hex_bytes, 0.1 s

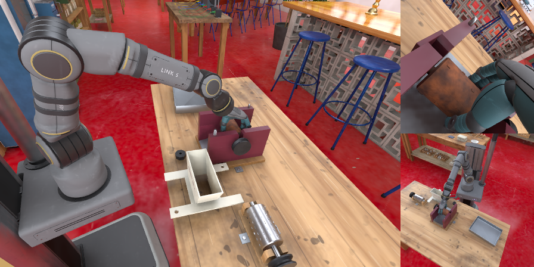R 123 428 520, 0 100 0, 97 0 26, 45, tips 13 9 105, 17 67 105, 3 67 105. Camera 516, 3 64 77, 100 -4 0

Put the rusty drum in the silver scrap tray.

7F98017E2800800800A4980C8187F27FC7EE7F180C7E27FB
